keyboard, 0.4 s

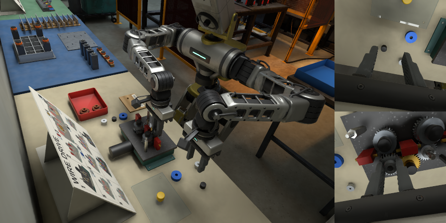R 21 593 636, -1 100 0, -54 0 84, 21. L 138 535 446, 0 100 0, -54 0 84, 44. Base. Camera 1517, 6 62 78, 100 -10 0

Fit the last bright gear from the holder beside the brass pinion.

R> f9 x21
